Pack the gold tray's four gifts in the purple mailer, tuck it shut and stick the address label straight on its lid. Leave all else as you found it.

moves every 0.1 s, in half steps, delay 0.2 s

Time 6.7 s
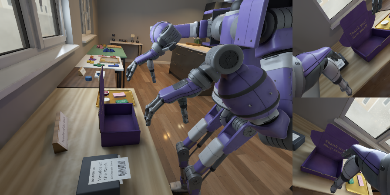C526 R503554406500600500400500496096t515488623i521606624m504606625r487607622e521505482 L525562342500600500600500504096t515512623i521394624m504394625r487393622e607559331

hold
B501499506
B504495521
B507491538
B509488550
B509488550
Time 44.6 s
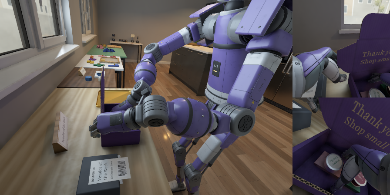C526 R480614394499600493402498479096t515488623i521604625m503605624r488607622e516533469 L476585354471581551594514531031t515476624i521430626m504430625r488430622e584563351

Rm502504502 L525500540i500504499m500501500e530508510
L515500548i501505499e524504502
Rm503505502 L503498550i501505499e512502506
Rm503505502 L495498548i501505499e502502506
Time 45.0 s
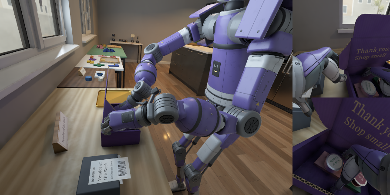C526 R480614394498600493402497479096t515487622i521604625m503604624r488607622e516533469 L484585361471581551594514532032t515476624i520428626m504431625r488430622e593566354

Rt500501500 L491498540i501506499e496500500
Rt500502500m503506501 L490496524e494498494
R502518502m503506501 L494486496
R502514502t500502500m503507501 L502476472i501499500
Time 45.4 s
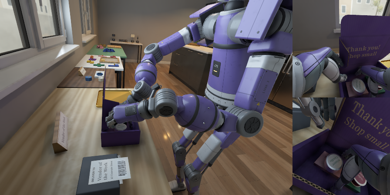C526 R480614394497600493402496479096t515487622i521604625m503604625r488607622e516533469 L484585369471581551594514531029t515476624i521433625m504431625r488430622e593566355

R502498502t500503501 L503464456
R500474502t501504501 L499452452i500497501
R498438500t500500501e478460518 L495436460496500498500i500497501
R502410502t500497500m498497499e474448524 L498420470490500498500
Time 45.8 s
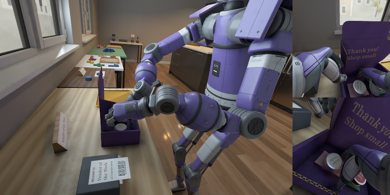C526 R481613394500600493402498479096t515490623i521604625m506611626r488607622e516532471 L484579363471581551594514531029t515476624i522434625m504431625r488430622e592564348

R508402506498502498500m498495499e476448528 L500410490482500496500i500499500
R510408514496504496500 L500408512476500494500
R508428534492512492500 L499414542472500492500i499500500
R507452552486518490500 L495426568472500492500
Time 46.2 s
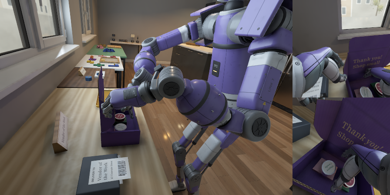C526 R481597394501600492402499479096t515488623i521604625m505608626r488607622e512524475 L483564358472585545594515530030t515476624i522431625m504431625r488430622e587561343

R505470564482524488500 L489438586472500494500
R505480572480528486500e521490582 L481444592472502494500
R503484572478528486500e525488582 L465446583474502492500
R503484572478528486500 L445444575474502492500e390430524
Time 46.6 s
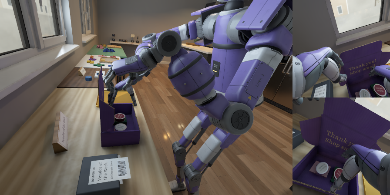C526 R483584404506598482400504492096t515488623i521604625m505606625r488607622e512519489 L482548371476593526595517527030t515476624i521431625m504431625r488430622e571556345

R503484572478526486500 L429456561474500494500e396408500
R503484564480524486500 L425472543474500494500e416406493
R505490550484520488500 L438492525480500496500e444426497
R502492534490514494500 L454502513488500498500e468450496
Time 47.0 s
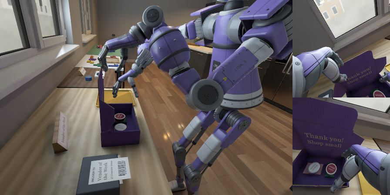C526 R484580419509593464402514511096t515488623i521604625m505606625r488607622e519516506 L472537386481598507596517523030t515476624i521431625m504431625r488430622e549541350

R502498518496506496500 L474508504e486478496
R500500504498502498500
hold
hold
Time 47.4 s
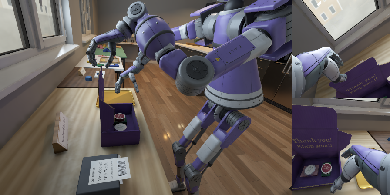C526 R484578427511589456404521520096t515488623i521604625m504606625r488607622e524514514 L462536389483598496596517522030t515476624i521431625m504431625r488430622e540529350

hold
hold
hold
R492496512496504498500t500510502i500495501m500494500r500494500 L500510500t500495500i500505500m500504500r500505500
R480492526492512494500t500516502i500489501m500489500r500489500 L500522500
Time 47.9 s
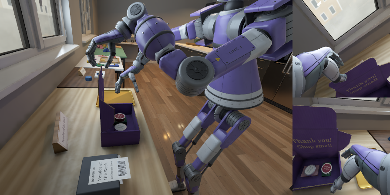C526 R484578427510589455404521520096t515488623i521604625m504606625r488607622e524515514 L461536389483598497596517521030t515476624i521431625m504431625r488430622e540530349

R469486544486520490500t500515501i500490500m499488500r500489500 L500536500t500495500i500505500m500504500r500505500
R459480559480524488500t500510500i500494499m499488500r500489500 L498544500t500496500i500505500m500504500r500505500
R453476565478528488500t500502499i500494499m500495500r500490500 L498536500t500496500i500505500m500504500r500505500
R451476567478530486500t500502500i500497500m500495500r500496500 L500524502t500496500i500505500m500504500r500505500
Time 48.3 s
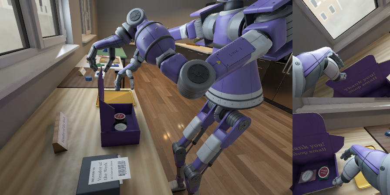C526 R478575435509583445409530530072t515505625i521591626m504592625r488593622e528512521 L461543389483598497596517521018t515470624i521437625m504436625r488436622e542533349

R451476567478530486500i500497500m500496500r500497500 L500512500t500496500i500505500m500504500r500505500
R451478565476530486500t500504500i499500500m500499500 Lt500496500i500505500m500504500r500505500
R453478559476528486500t500511500i500496500m500498500 Lt500496500i500506500m500505500r500505500
R453478551478528486500t499500500i500501500m500499500e506482510 Lt500496500i500506500m500505500r500505500
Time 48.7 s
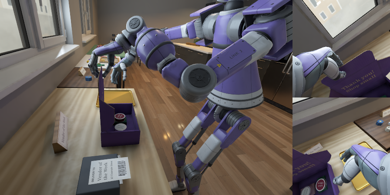C526 R468570447504573432420543541066t515507625i521588626m504587625r488588622e533508526 L461546389483598497596517521009t515466624i521443626m504441625r488442622e543535349

R452480519478528486500i500499500 Lt499496500m500505500r500505500
R452484485478530486500 Lt499500500i500502499m500505500
R453488457478530486500 L502502500498500502500t500494498i500505498m500500499r500502499
R455488443480528486500 L504502502498500506500t502485495i500508497m500501499r500503499
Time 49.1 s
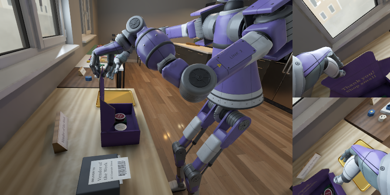C526 R457565454495559420435559548063t515509625i521587626m504587625r488587622e534506528 L461546389483598497596517521001t515463625i521448626m504447625r487447622e543535349

R455486435478530486500 L512504502496500516500t503476491i499510496m500502498r501503498
R455486437478528488500 L518504504494500526500t503476490i499510496m500503498
R461490447482524490500 L524508506492500534500
R471492460488518492500 L526510506491500538500r500502499e546534475
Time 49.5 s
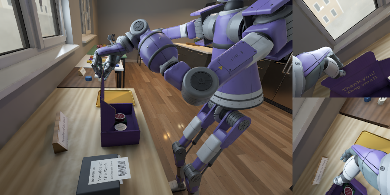C526 R446561439481545413455575548064t515508625i521586626m504587625r488587622e524510517 L463546390472596494593529521000t515463625i521450625m504449624r488449621e547538347

R484494478492512496500 L526514506491500540500e548534475
R494498492 L524518506491500540500e550534481
R500502496 L524524506491500540500e552536485
R504502494 L522528504491500540500e552534489
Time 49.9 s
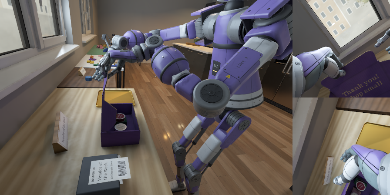C526 R442560434474540412462579547064t515508625i521586626m504587625r488587622e521512512 L467547391449585489583552519000t515463624i521450626m504449623r487449621e554543344

R510506486 L520532504491500540500e550532493
R516504480 L518534504491500538500e544526495
R522506474 L516538502491500538500t503479491i498512495
R526508474 L512538502491500540500
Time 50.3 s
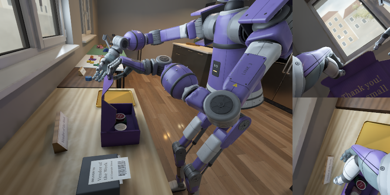C526 R443560432474540412462579547064t515508625i521586626m504587625r488587622e521512512 L472550392427566484564575515000t515462624i522450626m504448624r487448621e564550342

R528508480 L510540502491500538500
R532508490e506498510 L508542500491500538500
R536508493 L504544500491500538500
R538508493 L500546498491500536500
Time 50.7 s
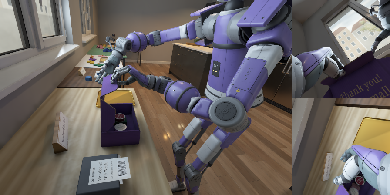C526 R450562427474540412462579548064t515508625i521586626m504587625r488587622e522513512 L474556392409537480536593508000t515461624i520449626m504448623r487448621e572555343

R538512487 L494548498493500536500
R536512483r498499500 L490548496492500534500
R532516482 L490538500494502522500
R526518482 L492526500496500510500
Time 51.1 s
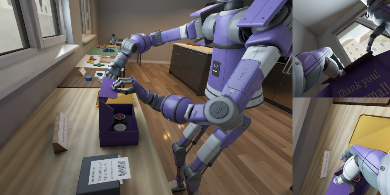C526 R457563425474540412461579548064t515508625i521586626m504587625r489587622e523514514 L474562392403512478512599503000t515462624i520449626m504448623r487449621e571557348

R520516486 L494516500498500502500
R514512490r498499500 L494512500500500498500
hold
R500504496
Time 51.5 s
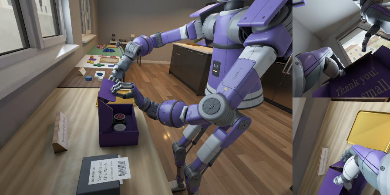C526 R462566423474540412461579548064t515507625i521586626m504587625r488588622e524516514 L473565392402502478502600500000t515463624i520448626m504447624r487449621e568557353

Rr499498500
hold
L498510502t502483494i500510496r500501500
L500506502502500492500t501494498i500503499m500501499
L502502500502502488500t500501500i500499500m500499500r500499500
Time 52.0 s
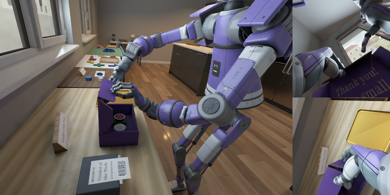C526 R463567422474540412461579548064t515507625i521586626m504587625r487587621e524516514 L473565392402501478501600501000t515463624i520448626m504447624r487449621e568557354

L506494500502504482500i500499501m500498500
Rr500498500 L512488500504504478500t500501499i500498500m500498500r500498500e517494460
L524486502506502474500t500502499i499498500m500497500r500497500
Rr501498500 L536486503506502470500t500505500i499495499m500494500r500493499
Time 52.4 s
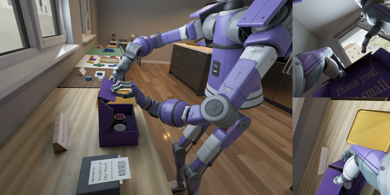C526 R463567422474540412462579547064t515507625i521586626m504587625r486587621e524517514 L474564392403510480510599502004t515464624i520445627m504445624r487447622e571557348

L542488497508502468500t500510501i500482500m500489501r499485500
Rt501504500i500499500m500499500r501499500 L544488487510502466500t500514501i501477498m500484502r500483500
R500502500t500509500i500497500m500498500 L534484468512502466500t500517500m500482501r501483500
L523482452513504464500t500518500i501487499m500482500r501486500e527472440
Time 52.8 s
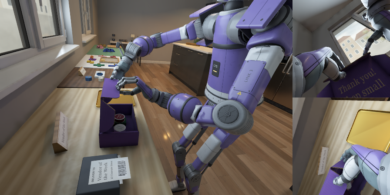C526 R463567422474540412461579547067t515505625i521586626m504587625r487587621e524516514 L481562392406530482529595506017t515470624i519437626m504439624r487439621e577557342

L515482446515504464500t500514500i501491500m500486500r500486500e519462434
Rm500499500r500499500 L513482444514504466500t500507500m500493500e515458438
L513482444514504466500e513452438
L511482444515504464500
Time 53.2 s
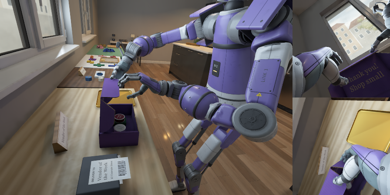C526 R463566422474540412461579547063t516506625i521583626m504585625r488589621e524516514 L488559384417555489554583514060t515490625i520416625m504416625r488418622e583551329

Rt500507500 L505488444515504464500
Rt500505500i500501500 L497496444513504464500
Rt499504500m500501500 L487506444513504464500
Rt499503500i500502500 L479514446515504464500
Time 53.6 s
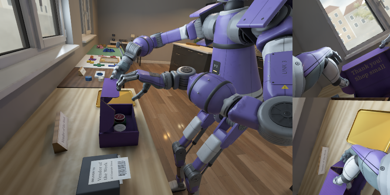C526 R463566422474540412461579547062t516506625i521583626m504584625r488589621e524516514 L490556372434576498574565519064t515492624i521413625m504414625r487413621e586540316

Rt499502500 L477518446515504464500
L477520448514504466500
Rt499504500 L481530464512502474500
Rt500509500i500498500m500499500 L486542480508500482500e488492498
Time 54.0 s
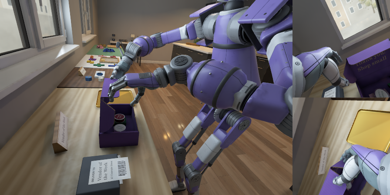C526 R463567422474540412461579547065t516505624i521585626m504585625r488589621e524516514 L488559360457590509589540522064t515492625i521413625m504414625r487413621e585528308

R502504498 L492546502504500490500
R504504496i500498500 L496542518
R508506494500502504500 L500530530
R512506492498504506500t499505500i500501500 L505516536500500502500
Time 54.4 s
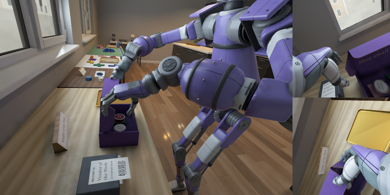C526 R463567422474540412461579547063t516506624i521584626m504584625r488589621e524516514 L485567356471594515594525523064t515492625i521413625m504414625r487413621e582526307

R514506490498504504500t499503500e508520498 L508510534
R514506488498502504500t499501500i500502500e510524496 L512510532500500504500i500501500
R512506488500502504500m500501500r499499500e508522496 L510510524i501501500
Rt499500500e506518496 L506508518
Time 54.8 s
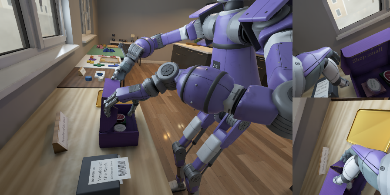C526 R465567421471538412460578547061t516508624i521584626m504585625r488589621e526520514 L486572363470594515594526523064t515492624i520413625m504414625r487413621e581532311

R504504494 L504506510500500500500
Ri500501500
Li502502501
Rr500499500
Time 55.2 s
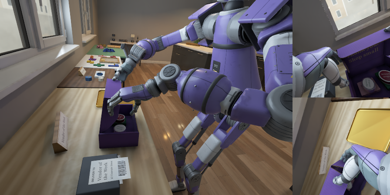C526 R466567420470538413459578548064t516507624i521585626m504586625r488589621e527522514 L487573366468594514593528524064t515493624i520413625m504414625r487413621e581534313

Li502503501
hold
hold
R510508494498500504500m500499500 L506504500500500502500
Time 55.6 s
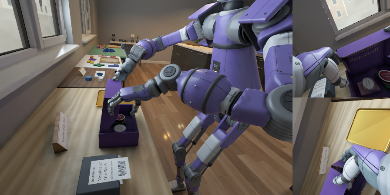C526 R466567420469538413459578548065t516506624i521586626m504586625r488589621e527522514 L487573366468594514593528524064t515493624i521414626m504414625r487413621e581534313

R520512492498500510500e518526504 L516510500498500504500i501501500
R532520494496500518500t498502500e534542508 L526518500498500508500
R540526495494498524500t498504500i500499500e548552511 L532526500498498510500i500501499
R544532499494498526500t498505500e562560511 L534530504498498510500
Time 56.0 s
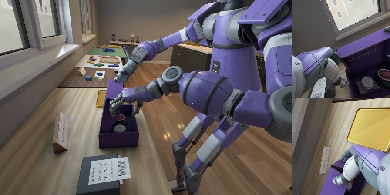C526 R469569420467534412453575547065t517506624i521586626m505586625r488589621e531526515 L490575366465593513592531524063t515493624i521415626m504414625r487413621e584535312

R544536501494500528500t498506500i500498500m499498500e574568505 L532534506498498510500i500500499
R540538501494500528500e582572499 L528534506498498512500
R534538504494500524500t498504500r500499501e582566495 L524532504498498510500i501499500
R526532502496502518500t498503500i500501500m499498500e566550493 L516520496498498506500i501498501
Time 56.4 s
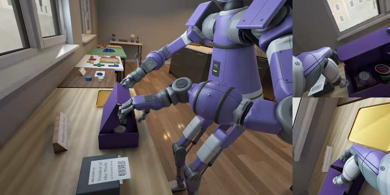C526 R477574420462524411440567544064t517507624i521584626m505587625r488589621e541536517 L497581367458590512589538526063t515493624i521416625m504414625r487413621e591538313

R516518502498502510500t497502500m500499500e540528493 L506502488498500500500
Re520514496 L490482482496502488500
R502508500i500501500 L478466480496502476500i501498500
Rt497501500 L468454486496502468500
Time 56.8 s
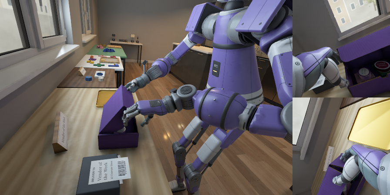C526 R481578421460518410433561542064t517506624i521585626m504586625r488588622e555546516 L499582364458590510589539525063t515493624i521415626m504414625r487413621e594538312

R500504500 L462450493495504462500i500499500
L462454503495504460500i499500500
Rt497503500 L466462516495504460500i499501500e410470517
Rt497504500i500499500 L475480536495504460500
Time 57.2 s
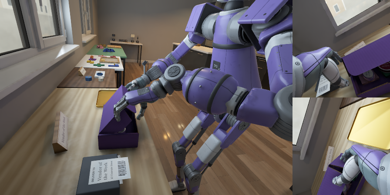C526 R481578421460517410433561542065t517506624i521585626m504586625r488588622e555546516 L493574363479598507596519523064t515493624i522413626m504414625r487413621e583532311

R500502500502500502500t497505500 L479492552495504462500
R500502500504500504500 L481498570498504468500
R498500500506500506500t497504500e508508494 L481502580498504476500
R500498502514498512500t498503500i500501500e514514490 L479504592
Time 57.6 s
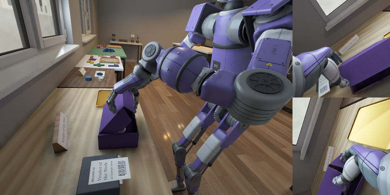C526 R482578421459518410432560543064t517506624i521585626m504586625r488588622e556547516 L488570373510599504597489519064t515493624i521414626m504414625r487413621e559529321

R502494502524498518500t498501500m500501500r500499500e518518488 L479506592
R502492502530498522500t497501500e524524482 L487516570
R502490504530498524500i500501500e530526480 L493522540
R502486506532496524500t496502500e532522484 L498524518500500504500
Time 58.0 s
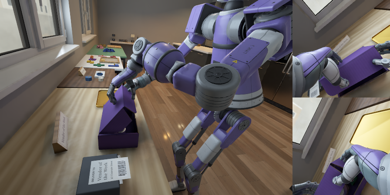C526 R482577421459525412426548548064t517506624i521585626m504586625r488587622e558549514 L485571390516599503597483518064t515493624i521414626m504414625r487413621e549531333

R500480514532494522500e516506498 L500518506
R488468532530486518500t497502500e486470534 L502512500
R473460550528480512500t501500500e461436563
R451464557526474508500e443414565
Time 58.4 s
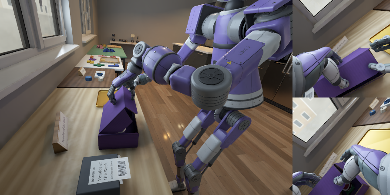C526 R482574424458538418418523553064t514508624i521586626m504586625r488587622e563552512 L484575394514599503597485519066t514494624i521414626m504414625r487413621e548532338

R433478553526470506500 Lt501496500i500501500r500504500
R420494529526470504500 Lt501491500i500503500m500502500r500505500
R412504507528472504500 L500504498
R414518479526472504500 Li500504500m500503500r500503500
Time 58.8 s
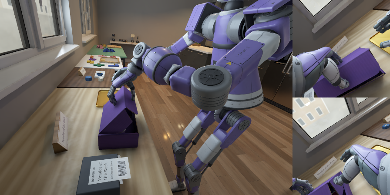C526 R471568435471552420408508538064t515507624i521586626m504586625r488587622e552537524 L484575394514599503597486519066t514495624i521414626m504414625r487415621e548533338

R413526461526472504500
R419530449528472504500 Lt501494500i500502500
R431534441528470504500e413468423 Lt501495500i500501500m500502500
R451542429528470504500e425472417 Lt501497500m500501500
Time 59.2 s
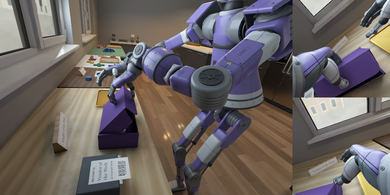C526 R452573430486567427402500519064t515507624i521586626m504586625r488587622e535529517 L484575394514599503597486519063t514493624i521415626m504414625r487418622e548533338

R469546420528472504500e437482409 Li500500499
R481554416526474504500e449490401 Lt501498500
R485554420524476504500
R491560434518482504500
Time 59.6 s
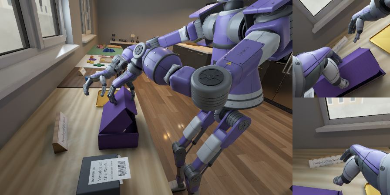C526 R443585413500581442400496494064t515507624i521586626m504586625r488587622e516523494 L484575394514599503597486518064t514494624i521415625m504414625r487419622e548533338

R497564454512488502500 Li500500501
R502556476 Lt501498500
R500536488
R502520496
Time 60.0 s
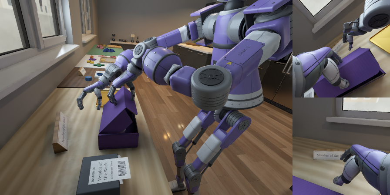C526 R442596403505586450402496483064t515507624i521586626m504586625r488587622e513524479 L484575394514599503597486518065t514494624i521414625m504414625r487419622e548533338

hold
hold
hold
hold
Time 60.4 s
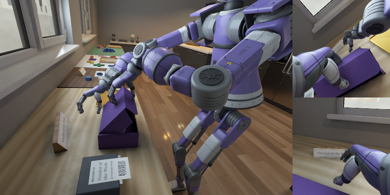C526 R442599402505586450401496484064t515507624i521586626m504586625r488587622e513526476 L484575394514599503597486518065t514495624i521414626m504414625r487419622e548533338

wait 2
R504502500
R508502498 L500506498498500502500
R514500498 L502512494498500506500
R516500498500502500500 L504520492498500508500
R510500500 L504530490498502514500
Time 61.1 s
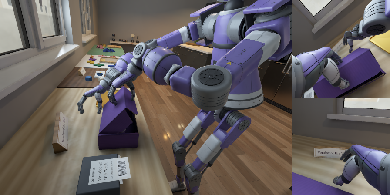C526 R443600402505586450401496484064t515507624i521586626m504586625r488587622e514527476 L484575394513599503597486518065t515495624i521415626m504415625r487419621e548533338

R504500498 L504536492496502520500
L506538494494500524500
Rt500498500 L510540496494500526500t497496500i500499500
R502502500 L514538498494500530500
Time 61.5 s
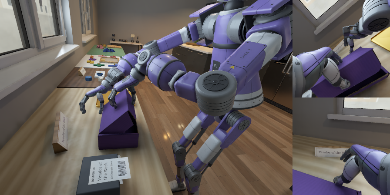C526 R445599402504586450401496485063t515509624i521586626m504586625r488587622e515529478 L484580393503600501598497517066t517496624i521415626m504415625r487419621e552536336

Rt501497500 L516536498494500532500e536526491
Rt501496500 L514532498494500528500
Rt500495500 L512526498496500524500t497495501i500501500m501500500
L508518498496500516500t497494501
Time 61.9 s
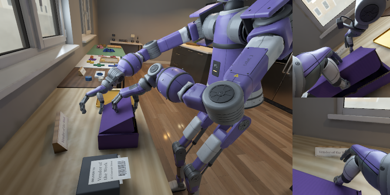C526 R445599402504586450401496484061t515510624i521586626m504586625r488587622e515529479 L487588393480598496596521517067t517497624i521414626m504415625r487419621e561543334

Rt500494500 L504512496498500508500t497493500i500502500
Lt497489500i500504500m500503500
Lr500501500
hold
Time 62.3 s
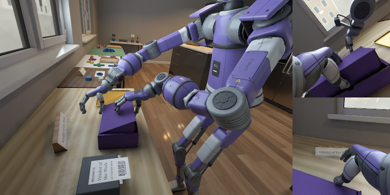C526 R445599402504586450401496484063t515509625i521586626m504586625r488587622e515529479 L488591393470595495594530517067t516496624i521414626m505414625r487419621e564545334

Rt501495499 Lr500502500
Lt498494500i500502500m500502500r500501500
L502502496500500494500t499498500i500501500m500501500
L506502496502500486500t500501500i500499500m500499500r500499500
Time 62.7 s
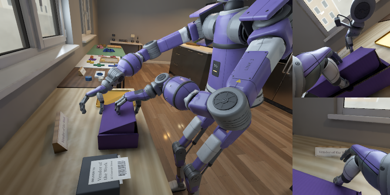C526 R445599402504586450401496484064t515508625i521586626m504586625r488587622e515529479 L488591393470595495594531517063t515494624i521415626m504415625r487420622e564545334

R498492502 L512500496504500476500t500501500i500498500m500499500r500498500
R494478508 L516502498506500466500t500499500i500498500m500499500r500498500
R488460518500502500500t500499500 L516508498507500460500t500499500i500499500m499500500r500499500
R484448526502502500500t499503501e488464532 L514518498507500460500t500501500r500498500e478482500
